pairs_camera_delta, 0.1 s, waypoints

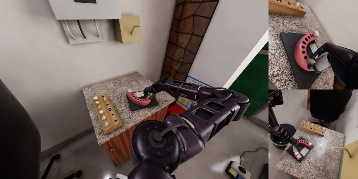R 102 60 674, 9 73 68, -70 -44 56, 11, tips 13 23 104, 13 56 105, 5 37 60, -8 34 55, -18 32 49. Base. Head -69 39. Camera 541, 0 -78 -63

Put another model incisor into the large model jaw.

position x=-42 y=-31 z=-26 rotation rx=+0.0 ry=-7.6 rz=-6.3 grip=+5 thumb thumb_x=+0 thumb_y=-4 thumb_z=+0 index index_x=+0 index_y=+4 index_z=+0 middle middle_x=+0 middle_y=+0 middle_z=+1 ring ring_x=+0 ring_y=+0 ring_z=-1 little little_x=+0 little_y=+0 little_z=+1 | base forward=+0 left=+1 turn_left=+0.1 | head pan=+0.2 tilt=+0.0
